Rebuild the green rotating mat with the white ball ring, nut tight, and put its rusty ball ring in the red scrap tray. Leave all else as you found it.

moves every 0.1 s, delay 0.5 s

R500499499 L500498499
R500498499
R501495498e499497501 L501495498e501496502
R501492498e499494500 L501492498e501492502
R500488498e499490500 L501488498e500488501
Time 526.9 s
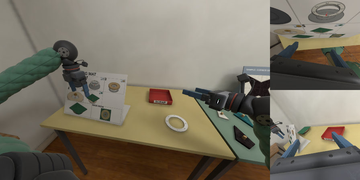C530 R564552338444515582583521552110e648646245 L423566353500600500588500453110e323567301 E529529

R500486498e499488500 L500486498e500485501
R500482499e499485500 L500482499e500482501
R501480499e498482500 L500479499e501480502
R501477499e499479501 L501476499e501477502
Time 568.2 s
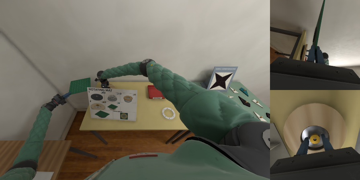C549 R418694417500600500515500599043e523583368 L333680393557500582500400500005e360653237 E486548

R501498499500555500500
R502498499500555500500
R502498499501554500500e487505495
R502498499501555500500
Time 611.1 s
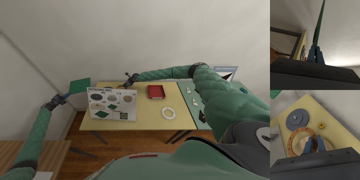C549 R468684425434572521538508592017e607587364 L332680393557500582500400500005e359653237 E486548

R552500498499503500500e528499481
R554500498500503500500e527501480
R553500497500504500500e527499479
R554500497500504500500e526501478
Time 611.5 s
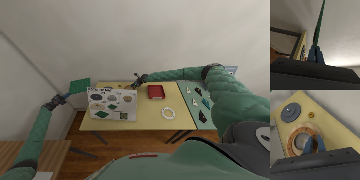C549 R491684425435572524543509590017e624584356 L332680393557500582500400500005e358653237 E486548

R553500498499503500500e524502478
R554500498499503500500e523502477
R553499498500504501500e522502477
R553500498500504501500
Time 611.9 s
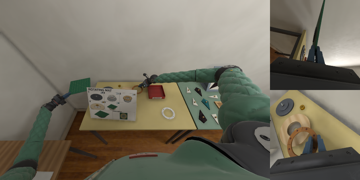C549 R514685425436572526547509588017e640582347 L332680393557500582500400500005e358653238 E486548

R552500498500504500500
R550500498500503500500
R540499498500503500500
R520499498
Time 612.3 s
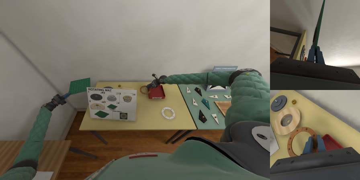C549 R540685425438573530552510585017e655580333 L332680394557500582500400500005e358653238 E486548

R504498499
hold
R500498499
hold
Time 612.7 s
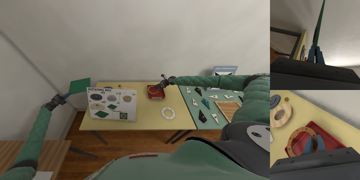C549 R562686425439572533557510582017e664579322 L332680394557500582501400500005e358653238 E486548

hold
hold
hold
hold
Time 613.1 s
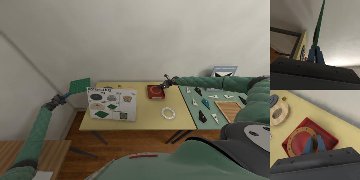C549 R564686425439572533557510581017e665579322 L332680394557500582501400500005e358653238 E486548

R499498499
R498498499
R498498499
R498498499
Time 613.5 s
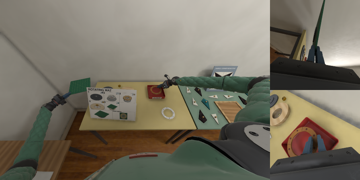C549 R565686425439572533557510581017e665579322 L332680394557500582501400500005e358653238 E486548

R499498499
hold
R500500498
R499508497
R498516496
R497520496
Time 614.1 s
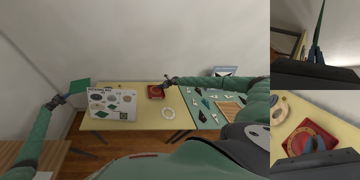C549 R564686425440572533557510581017e665579322 L332680394557500582500400500005e358653238 E486548

R497519497
R499515497
R500509498
R499504498
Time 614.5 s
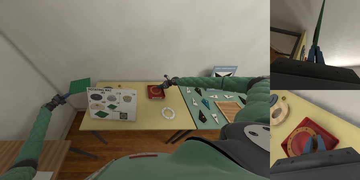C549 R564688425439572533557511581017e664580322 L332680394557500582501400500005e358653238 E486548

hold
hold
hold
R500499499
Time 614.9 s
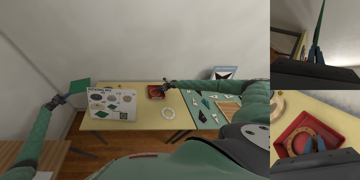C549 R564697424440572533557511581017e662586323 L332680394557500582500400500005e358653238 E486548

hold
hold
hold
hold
R500498499500500499513
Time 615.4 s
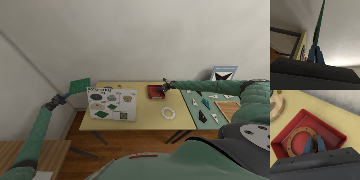C549 R563698424439572533557511581017e662586323 L332680394557500582500400500005e358653238 E486548

hold
R499498499500500500500
hold
R500495499
R500480499
R501466496500499500511e505481501
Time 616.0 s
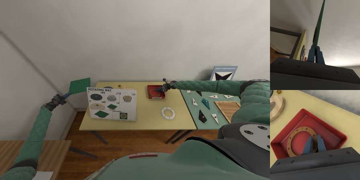C549 R563698424439572533557511581017e662586323 L332680394557500582500400500005e358653238 E486548

R505466483501498499500e511478494
R510475469501496498500
R514488458501494497500
R516496452501493497500
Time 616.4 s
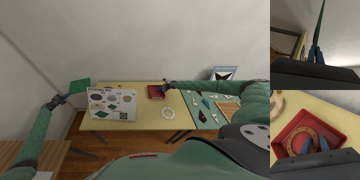C549 R563698424439572533557511581030e662586323 L332680394557500582500400500005e358653238 E486548

R515501451501493497500
R516501451501493497500
R515501451501493497500
R515501450501493497500
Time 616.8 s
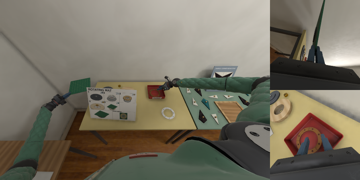C549 R566686417440573532555509583041e668576318 L332680394557500582500400500005e358653238 E486548

R516501449501492497500
R516501450501492498500
R516501451500493498500
R515501455500494497500
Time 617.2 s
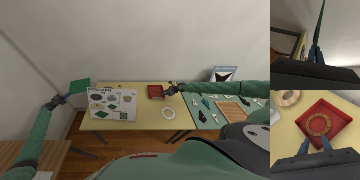C549 R573686397440575527547505588041e676570307 L332680394557500582501400500005e358653239 E486548

R508500472500496498500
R503499488
hold
R499499499
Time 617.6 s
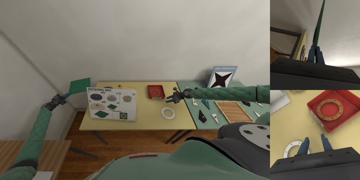C549 R580687376441577522537502593041e683564295 L332680394557500582501400500005e358653239 E486548

hold
hold
hold
hold
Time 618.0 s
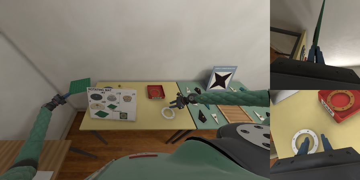C549 R585687364441579519532500595041e686560289 L331680395557500582501400500005e357653240 E486548

R496511498501500500500
R494522498
R495526498
R498520500
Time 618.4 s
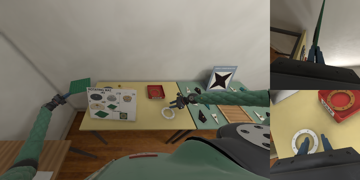C549 R585688364441579519531501595041e686560288 L331680394557500582501400500005e358653239 E486548

R500512499e494508512
R500503499
hold
hold
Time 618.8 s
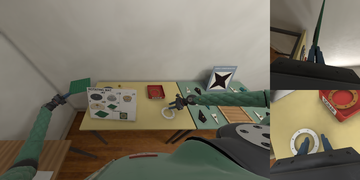C549 R583693364441579519531500595041e685563291 L331680395557500582501400500005e358653240 E486548

hold
hold
R500498499500500500460
hold
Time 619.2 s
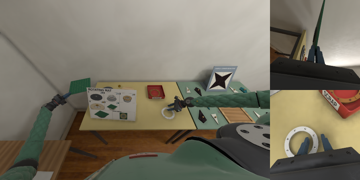C549 R583699364441578519531500595041e683566294 L331680394557500582501400500005e358653239 E486548

hold
hold
hold
hold
hold
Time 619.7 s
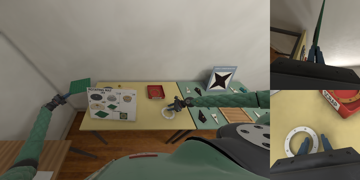C549 R583699364441579519531500595041e683566294 L331680394557500582501400500005e358653239 E486548

R499499499
hold
hold
hold
R499498499
